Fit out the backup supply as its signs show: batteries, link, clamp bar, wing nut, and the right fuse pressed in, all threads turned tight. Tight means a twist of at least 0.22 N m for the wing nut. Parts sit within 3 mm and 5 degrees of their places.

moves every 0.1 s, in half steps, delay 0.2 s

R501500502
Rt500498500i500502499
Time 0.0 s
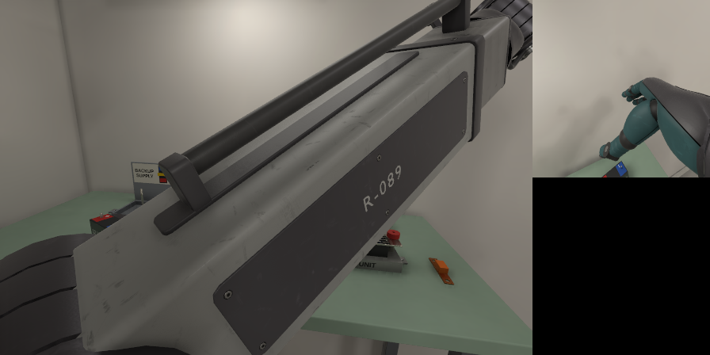C516 R580497403464561570575475561093t515490622i521603619m504605623r487605619l472601598e561487337

Rt500491498i500510495m500506497r500503499
Rt500482493i500522487m500515491r500511494l499506496
Rt500477486i500523482m500522484r500519488l498513490
Rt499482486i500517484m500521483r500523482l497519482
Rt499489489i500505493r500514488l497517482
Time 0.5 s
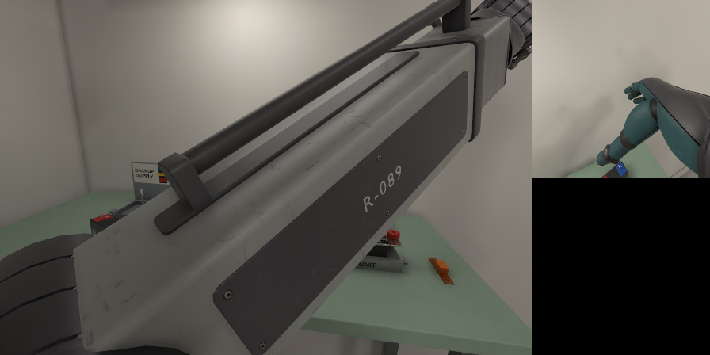C516 R580497403464561570575475561093t515478619i521618612m504615618r487612617l471604597e562487337

Rt500496494i500503496
Rr500504496
hold
B497502500
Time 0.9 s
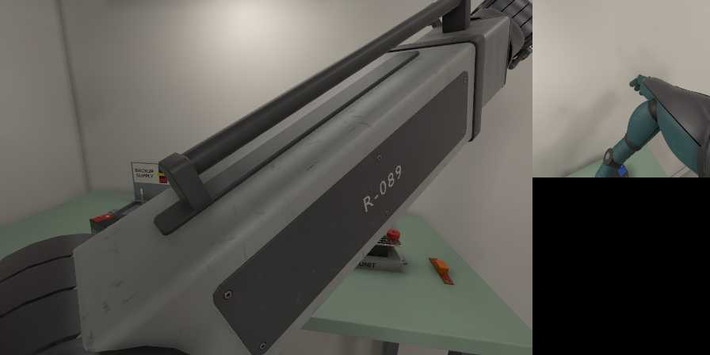C516 R580497403464561570575475561093t514463605i521629600m504632603r487629602l468623578e562487337

B488507500
B477514500
B466521500
B458526500
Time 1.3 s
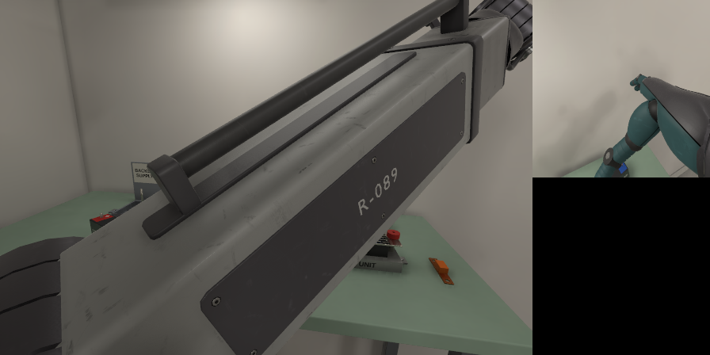C516 R578497401463561570575475561093t515463605i521630599m504632603r487633600l468624577e560487335

B451530500
B448532499
B448532499
B451530500
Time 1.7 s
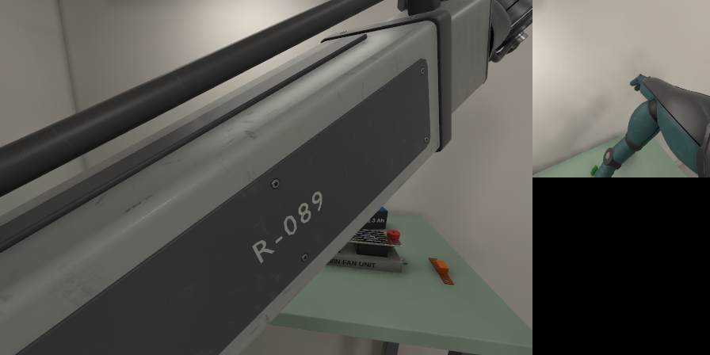C516 R561497386463561570575475561093t515463605i521630599m504632603r487633600l468624577e545487322

B455528500
B462524500
B471518500
B482510500
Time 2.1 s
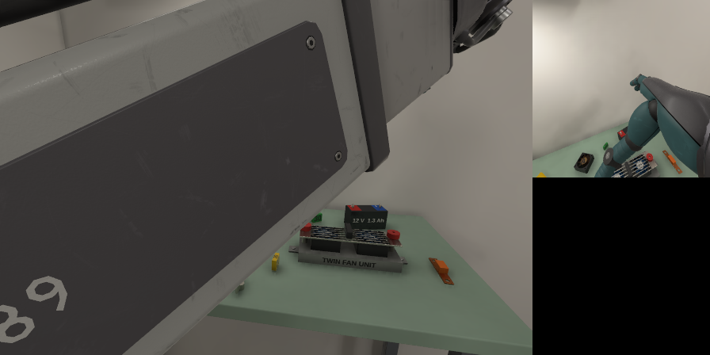C516 R542497369464561570575475561093t515463605i521630599m504632603r487633600l468624577e526487305

hold
hold
hold
hold
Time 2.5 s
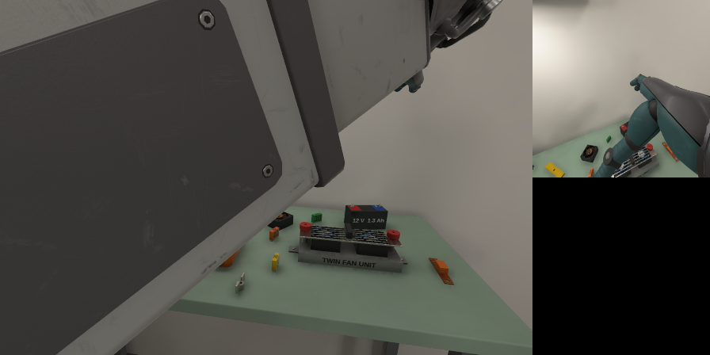C516 R537497365464561570575475561093t515463605i521630599m504632603r487633600l468624577e519488299

R488504503501498497500i500498501r500498501l501499501
R474512508499496494500t500504503i500495505m500496504r500495505l502497504
R454520513494494485500t500508505i500492507m500492507r500492507l502494508
R438524517490492475500t500509508i500490509m500489509r500490509l503492509
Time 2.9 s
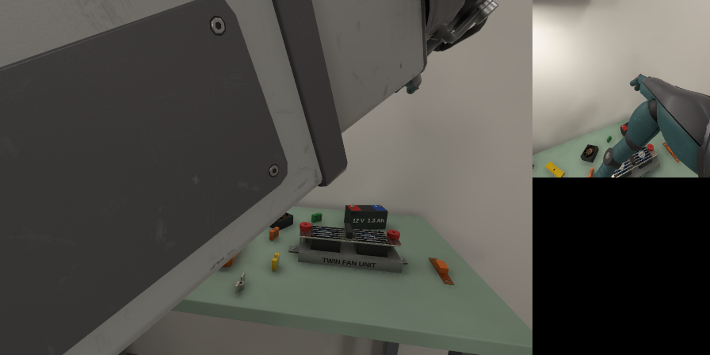C516 R536498365464562570574474561093t515463605i521629600m504632603r487632600l468623578e518488298

R430528520485490467500t500512509i500491507m500489509r500489509l502492509
R424528521479486459500t500506506m500495504r500494504l501497503
R425526523474484455500i500495503m500496503r500495503l500498502
R432524523472484456500t500502501m500498502r500498501l500498502
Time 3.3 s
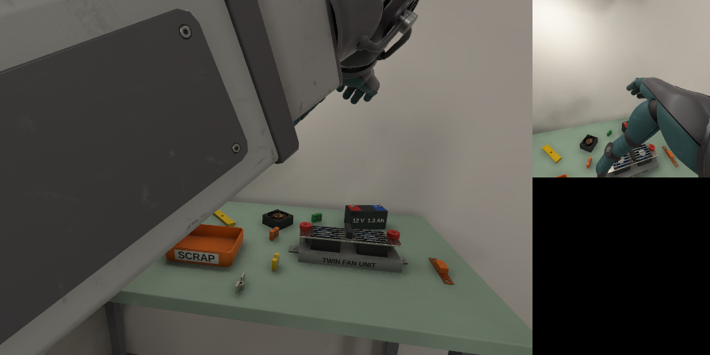C516 R522504368474574562564465569093t515474614i521619609m504620613r487620611l471615588e506490301

R434524522470484457500
R434524522470482460500t500502500i500501500m500501500
R429526525471476461500t500503502i500497502m500498501
R423530526473470465500t500499499i500500501m500499500
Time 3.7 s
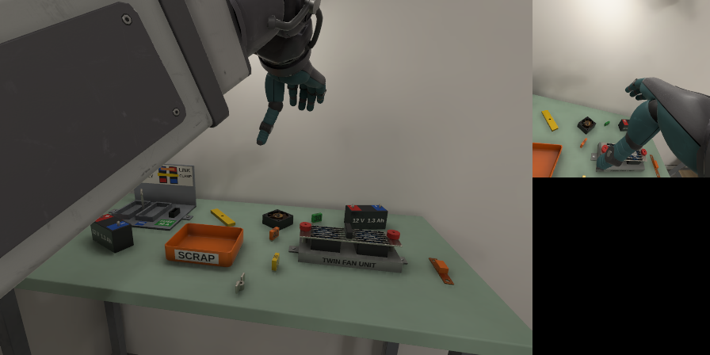C516 R508510372496591542543464583093t515478616i521615612m504617616r487617612l471613590e491488308

R414534527480464474500t500502501i500498501m500498501
R411536526491460484500t500499499i500501499m501500500
R408538525495454491500t500500499m500501500
R409538523496454493500
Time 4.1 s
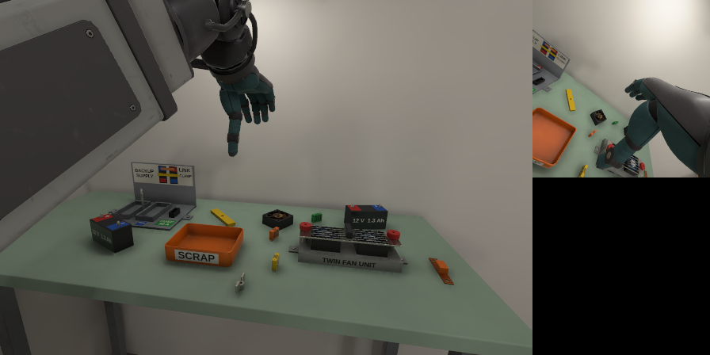C516 R490517377510596527513472595093t515479617i521614613m504616616r487617612l471612590e477488316

R408538521497454495500
R407540519498452497500
R409538518501454497500
R408540516501454497500
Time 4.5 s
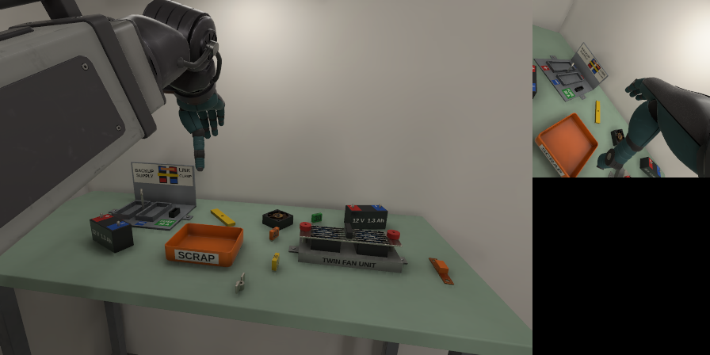C516 R470525381508596527479475595093t515479616i521615612m504617616r487617612l471612590e469494321

R408540516501456497500
R410540515498458497500
R407540515493462492500
R409542514490464490500
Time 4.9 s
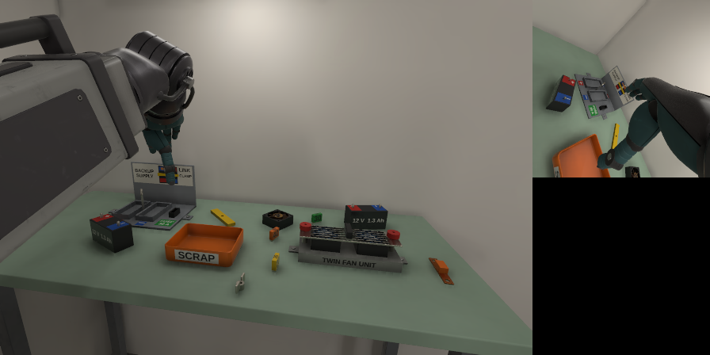C516 R449534385503596528447477582093t514479616i521615612m504617616r487617612l471612590e461500327

R411544514487468489500
R416544514486472487500
R428542512487476489500
R444540512489482493500
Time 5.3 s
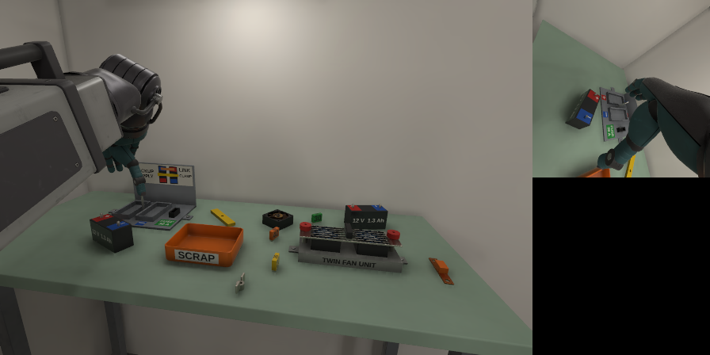C516 R429543387506598521426490567093t514479616i521615612m504617616r487617612l471612590e449504336

R461538509493488495500
R477536504496492498500
R491528501497496499500
R500520500
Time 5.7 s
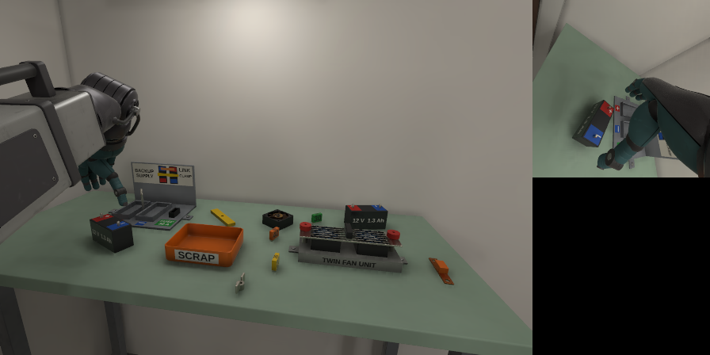C516 R418552389510598515418500558093t514479616i521615612m504617616r487617612l471612590e438508344

hold
R503502501
hold
hold
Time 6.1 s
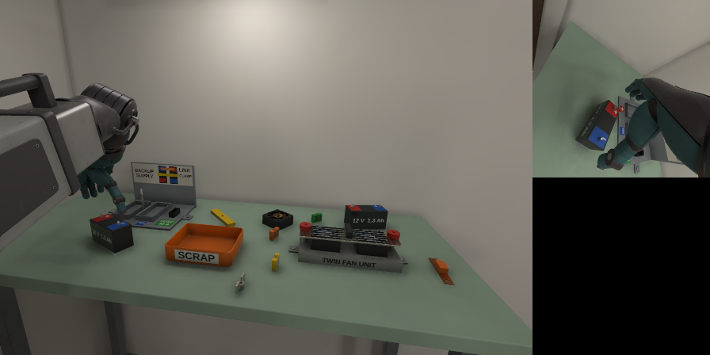C516 R417556389510598514418500557093t514479616i521615612m504617616r487617612l471612590e437512345

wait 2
R504498502
hold
R505500501
hold
R503500501
hold
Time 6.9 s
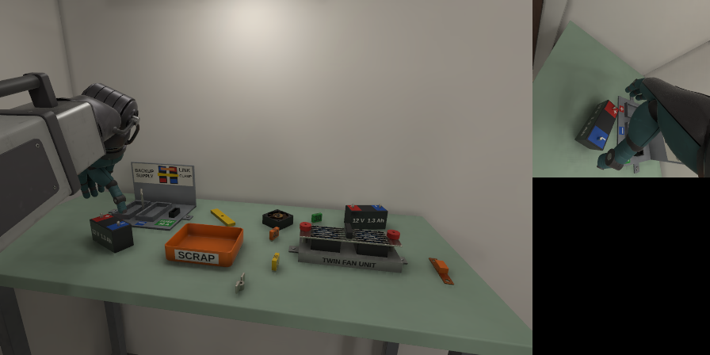C516 R417556389510598514418500557093t514479616i521615612m504617616r487617612l471612590e437512345

R502506499
R501518497
R500532496
R500542496
R501544497
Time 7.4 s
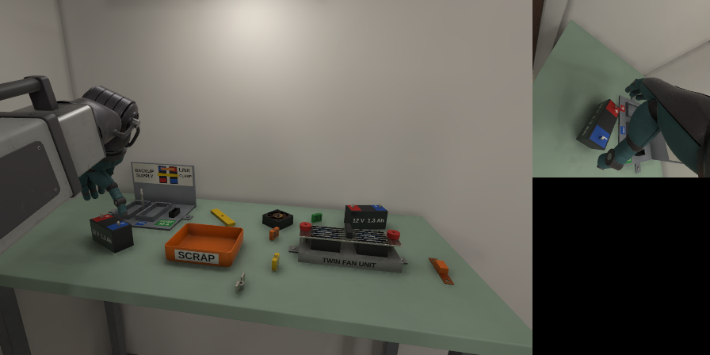C516 R417557389510598514418500557093t514479616i521615612m504617616r487617612l471612590e437513345

R502544499
R502536499
R503526501
R503514501
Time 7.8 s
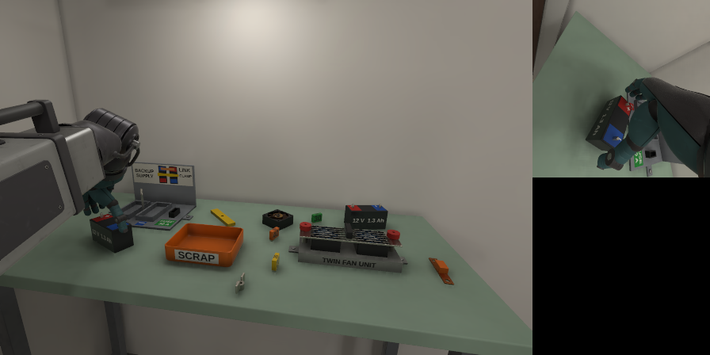C516 R417567388510598514418500557093t514479616i521615612m504617616r487617612l471612590e437521344

hold
hold
hold
Rt501503502i500498502m500495503r500497502l500497503
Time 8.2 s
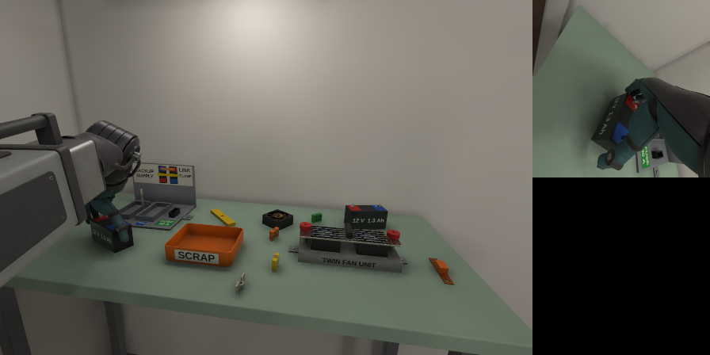C516 R417571388510598514418500557093t514479616i521615612m504617616r487617612l471612590e437524343

Rt501505503i500496503m500494504r500496503l500495504
Ri500496503m500494503r500496503
Ri500495503m500494503r500496503l501495503
Ri500495503m500494503r500495503l500495503
Ri500495503r500494503l500495503
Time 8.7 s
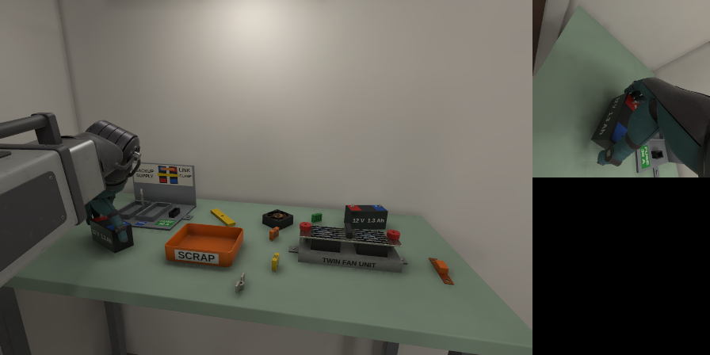C516 R417571388510598514418500557093t515483618i521611615m504611619r488613615l471608594e437524343

Rt500502501i500495503m500496502r500494503l500496503
Rt500503502i500499500m500495501r500495502l500497503
Rt500504502i500500499r500496501
Rt500505502i500500499m500495500r500496500
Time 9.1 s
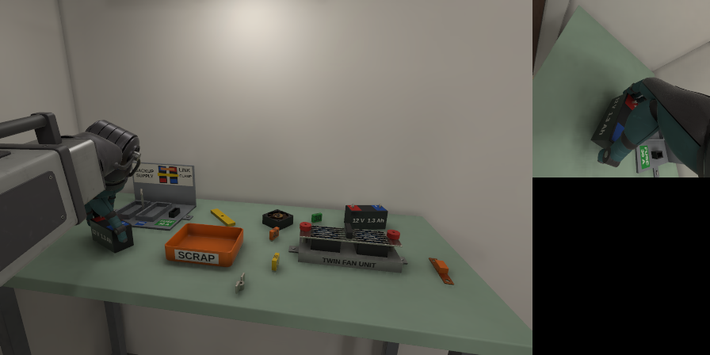C516 R417570388510598514418500557093t515485619i521608617m504605623r488607619l472602598e437524343

Rt500505502m500495500r500495500l500498501
Rt500505501m500495500r500499500l500497502
Rt500499500i500499501m500499500r500499500
Rt500518503i500490504m500495501r500496501
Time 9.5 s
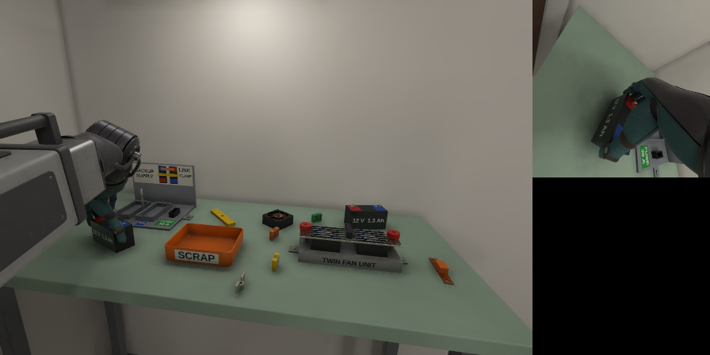C516 R417571388510598514418500557093t515489622i521608617m504600623r488602619l471600599e437524343

Rt501537501i500481505m500489501r500493502
Rt502553496i499475504m500484500r500491502
Rm500484500
Rt502553495i500477504m500482499l501498501
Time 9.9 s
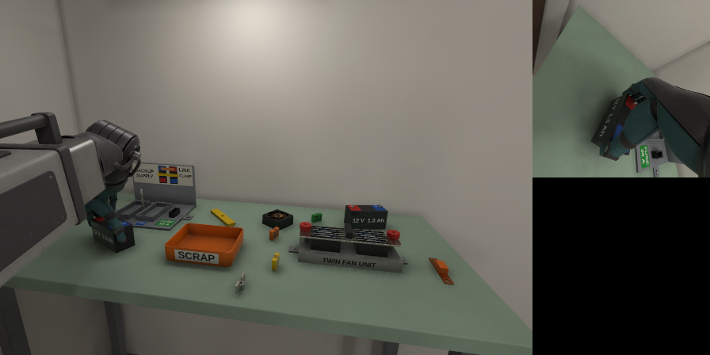C516 R417570388510598514418500557093t515492622i521604618m504599623r487601619l471598601e437524344

hold
Rm501482500
hold
R503494501
R503480501
R505460509503508505500
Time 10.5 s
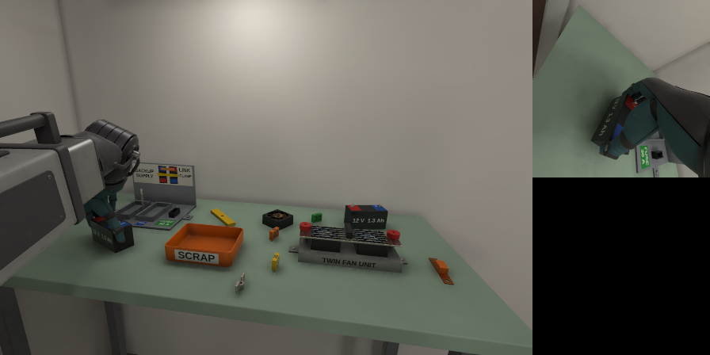C516 R417570388511598514418501557093t516493622i521603618m504599623r487601619l472596602e437524344

R508444521507520508500
R509438536511530515500
R512446544519538521500t499552495r501492502
R516456551520544523500
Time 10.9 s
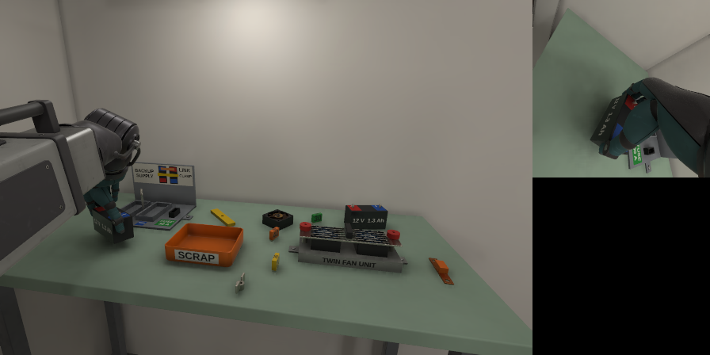C516 R418563390509598515422497562093t517493623i521603618m505599623r487601619l472596602e437519343

R516464555517546520500
R514466559511550519500
R513466562507554517500
R513468562499552510500
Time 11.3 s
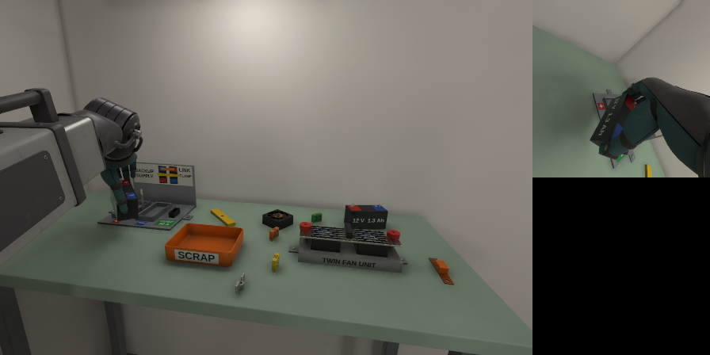C516 R420554402500597526447478582093t517493622i521603619m505599623r488600620l472596602e438516343

R511470563487550501500
R509474559478544494500
R508478553472538488500t498552495r501493501
R507482549473532486500
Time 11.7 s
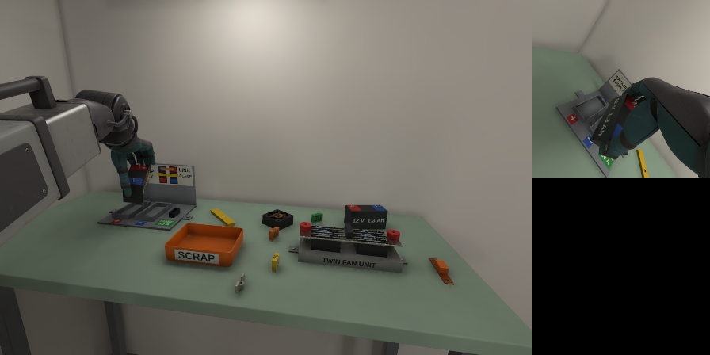C516 R422548415502597523484477596093t517493622i521603619m505599623r488600620l472596602e431511353

R506486547479526487500
R506500538485522490500
R504518528492516493500i499478504r501491502
R505538516495510496500
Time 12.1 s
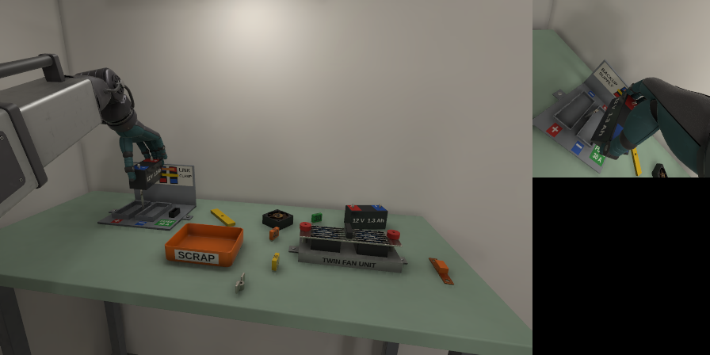C516 R424545425513599503508496600093t516493622i521603619m505599623r488601619l472596602e422502372

R504554507
R503558501
R502550499
R502536499
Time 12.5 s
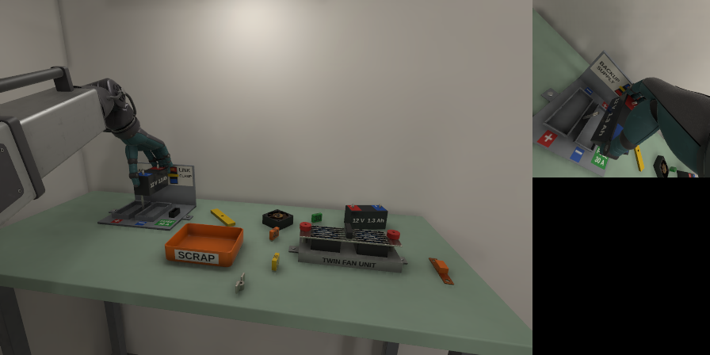C516 R425553429516599496517501599093t516493622i521603619m505599623r488601619l472596602e419508379

R502522499
R502512499
hold
hold
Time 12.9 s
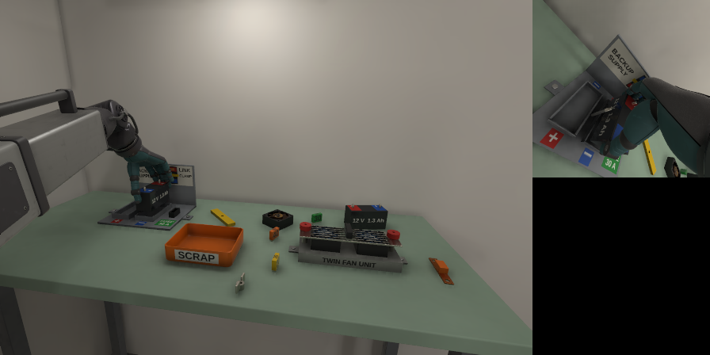C516 R425563429517599497516501599093t516493622i521603619m505599623r488601619l472596602e419517378

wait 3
R502494499
hold
Ri500479504
hold
hold
R500496500
R500496500498500497500
R500500500
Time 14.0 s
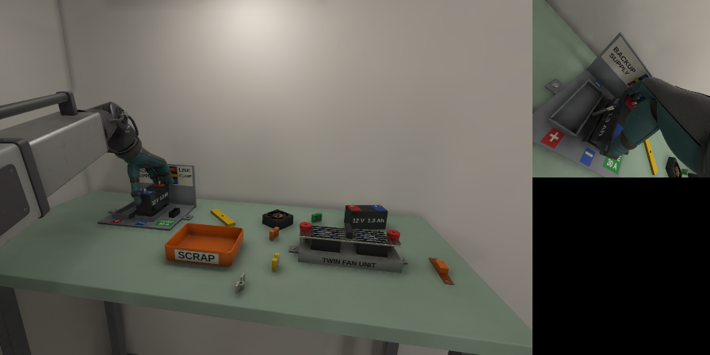C516 R425563429517599497516501599093t516493622i521603619m505599623r488601619l472596602e419517378

R500504500
R502506499
R502506499
R502506499
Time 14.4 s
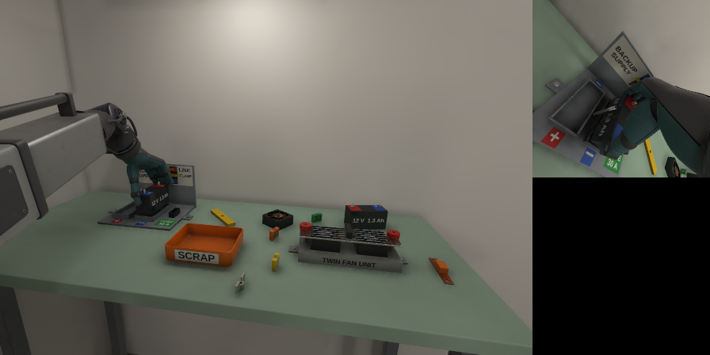C516 R425564429518598496516501599093t516493622i522603619m505599623r488601619l472596602e418518378

R502506499
R500508500
R500508500
R500506500
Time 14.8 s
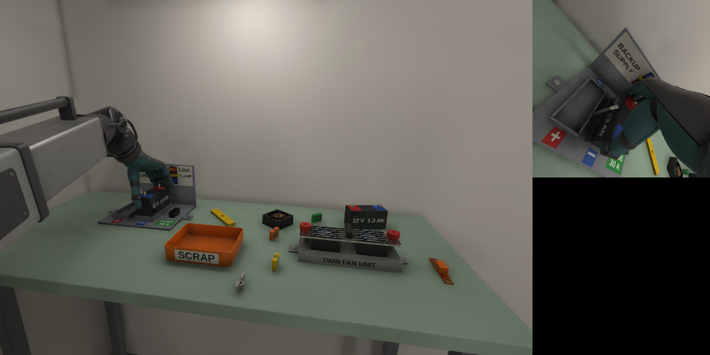C516 R425566429518598496516501599093t515493622i521604618m505599623r488601619l472596602e418519378

R500506500
R500508500
R502508499500500500500
R503496501
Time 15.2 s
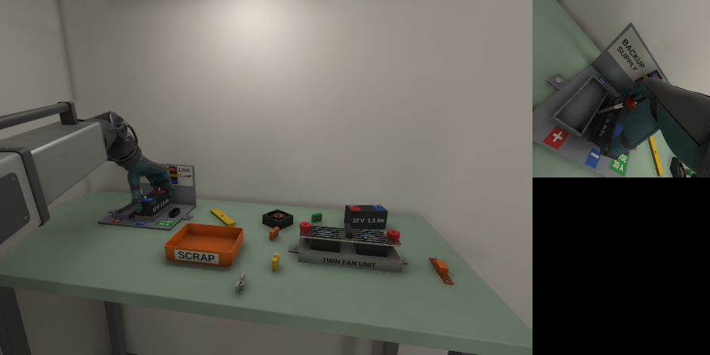C516 R425568429518598496517501599093t515493622i521604619m504599623r488601619l472596602e418522378

hold
hold
hold
hold
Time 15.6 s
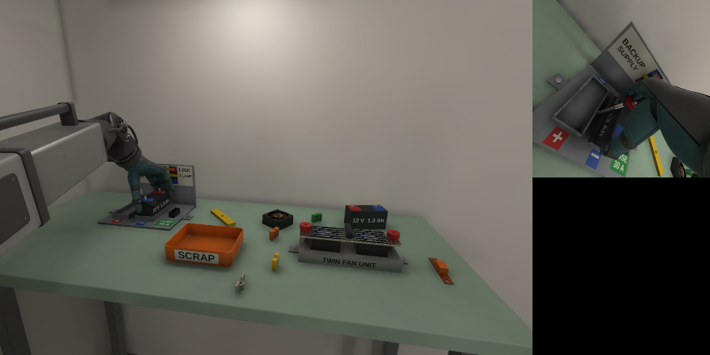C516 R425569429518598496517501599093t515493622i521604619m504599623r488601619l472596602e418522378

hold
R500498500t500549496i500481504m499482500
R500500500t499524502i500491503m500491501r500496501
Rt500499500i500500499m501500500r500501500
Rm500501500l500501500
Ri500500499m500501500
R502500499t500501500i500501500m500501500r500501500l500502499
Rt500500499i500502499m500502500
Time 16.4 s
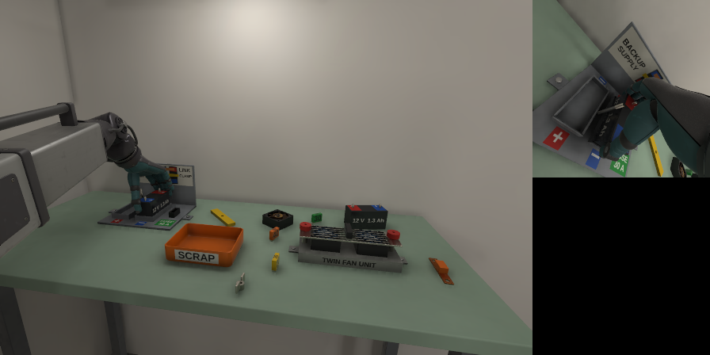C516 R425569429518598496517501599093t515490622i521604618m504600623r488602619l472596601e418522378

Rt501496497i500506497m500506499r501503500l500504498
Rt500494496i500507495m500509497r500509497l500505497
Rt500495498i500505497r500510496l500508495
Ri500501500r500505497
hold
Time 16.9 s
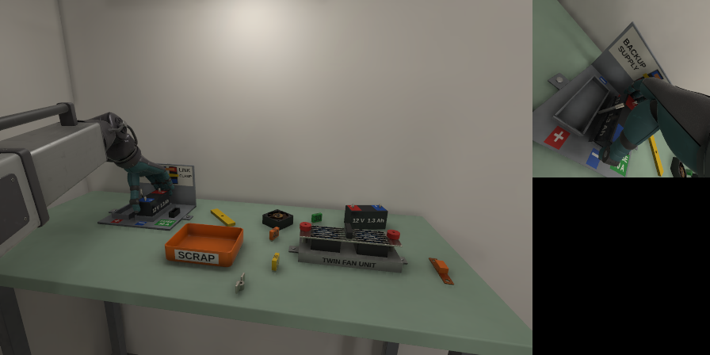C516 R424569429518598496517501599093t515486619i521611614m504608621r488609618l472601599e418522378

Ri500498502r500498501l499502498
Ri500497502
hold
hold
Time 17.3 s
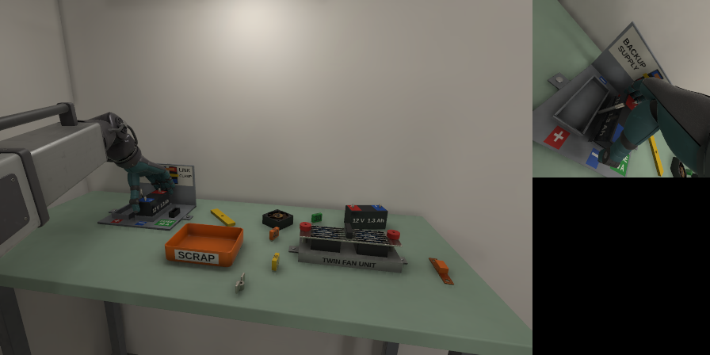C516 R425569429518598496517501599093t515484619i521611615m504610620r488611616l472606595e418522378

hold
R503490501l501500501
R503476501
R500458500
R500440500
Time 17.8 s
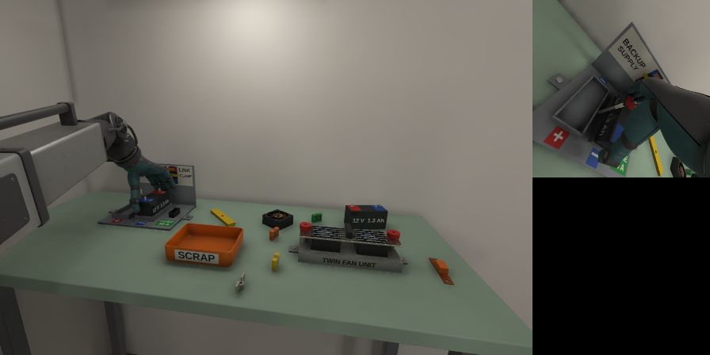C516 R425568429518598496517501599093t515484619i521609616m504610620r488611617l471607595e418521378

R503428501
R503424501i500501500m500501500r500501499l499501499
R505432501t498497498i500504497m500504497r500504497l499504497
R512444500502502499500t500494497i500506496m500506496r500506496l500505496
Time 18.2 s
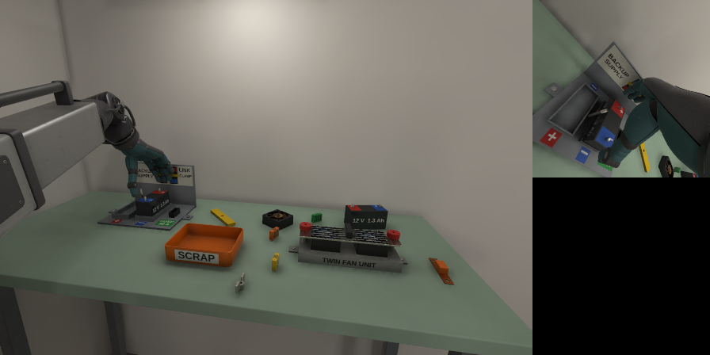C516 R424556429518598496516501599093t515484619i521609616m504610620r488611617l472606595e418511379

R534460499505506501500t499495497l500505496
R560474495506510503500t501497498
R582486494512514505500
R600490493521518509500
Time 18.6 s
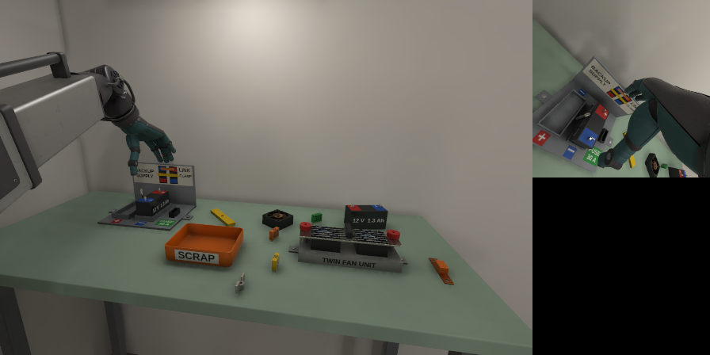C516 R428543429518598498519499598093t514480616i521614613m504616617r488616613l472611592e420501378

R605494490528520512500
R607498489530522512500
R607502489532524511500
R610502490532526511500
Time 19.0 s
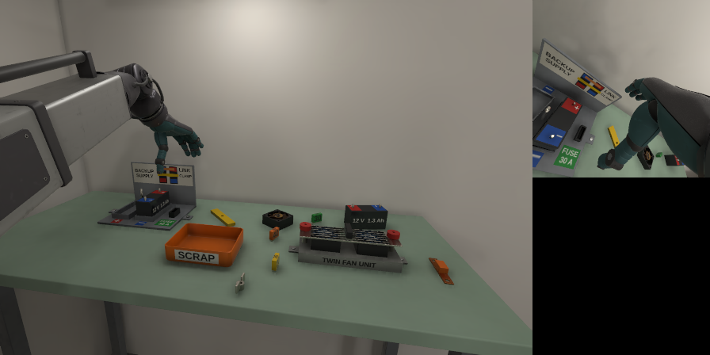C516 R447541428512599510531487594093t514479616i521615612m504617616r488617613l471612590e437502371

R608502491527528510500
R606504492518530508500
R604504493512530505500
R605504494507532505500
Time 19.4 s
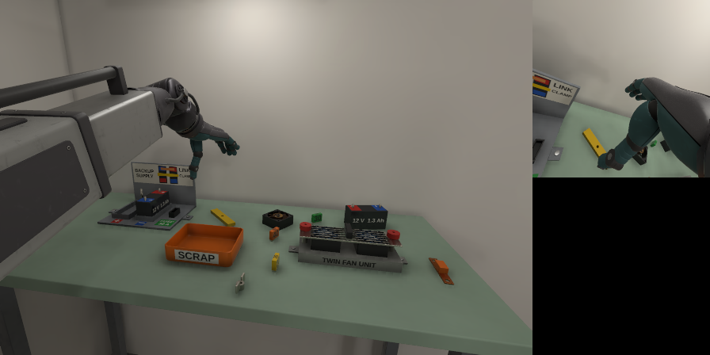C516 R471541426507595530550471581093t514479616i521615612m504617616r488617613l471612590e453508362

R607504493503534505500
R605504494501534506500
R605504494503534505500
R605506494502532503500
